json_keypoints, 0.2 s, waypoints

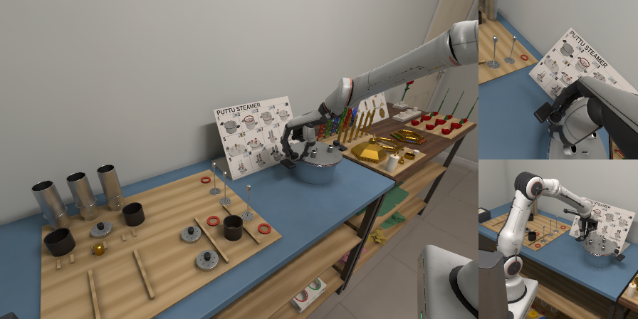R 624 -267 133, -1 -1 -100, 99 -15 -1, 36, tips 21 38 176, 34 95 178, 8 95 178, -14 57 94, -31 55 85. Base. Camera 383 532 571, 46 -73 -50, -84 -54 2
{"arm": {"points": [624.9, -266.4, 253.1, 596.6, -263.0, 133.3, 651.7, -271.3, 133.0], "thumb": [20.8, 38.0, 176.3], "index": [33.9, 94.6, 177.9], "middle": [8.5, 95.4, 178.3], "ring": [-13.8, 57.0, 93.8], "little": [-30.5, 55.3, 84.6]}, "base": [0.0, 0.0, 0.000]}

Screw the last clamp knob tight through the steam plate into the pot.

{"arm": {"points": [624.7, -268.3, 253.3, 596.3, -269.7, 133.4, 652.2, -265.8, 133.2], "thumb": [21.0, 38.5, 176.3], "index": [33.9, 94.5, 177.9], "middle": [8.5, 95.6, 178.4], "ring": [-13.8, 56.9, 93.7], "little": [-29.8, 55.3, 84.2]}}
